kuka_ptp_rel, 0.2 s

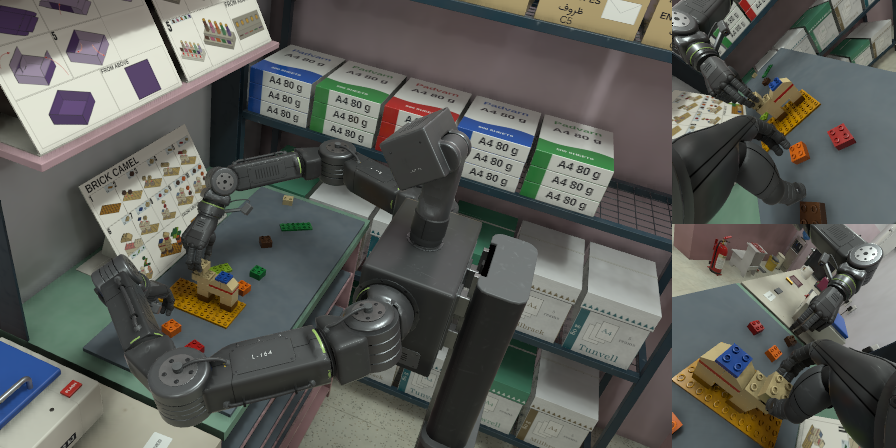R joints 89 29 -95 78 118 -57 -51, 555 -33 122, 0 0 -100, 0 100 0, 27, tips 13 20 104, 20 60 105, 5 60 105, -9 36 47, -18 35 43. L joints 74 45 -77 83 109 -69 -58, 542 158 103, 0 0 -100, -1 100 0, 44, tips 12 -11 105, 20 -68 105, 5 -68 106, -8 -34 55, -18 -33 50. Torso joints 741. Base. Camera -49 920 1024, 24 -80 -56, -92 -38 14

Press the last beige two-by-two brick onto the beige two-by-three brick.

R: PTP_REL {A1 -0.19, A2 -0.11, A3 0.00, A4 -0.15, A5 -0.08, A6 0.10, A7 -0.10}
R: GRIP(11.7)
R: SET_thumb({thumb_x 0.3, thumb_y 5.6, thumb_z -2.5})
R: SET_index({index_x 0.0, index_y -3.3, index_z -0.6})
R: SET_middle({middle_x -0.7, middle_y -2.7, middle_z -1.4})
L: GRIP(43.9)
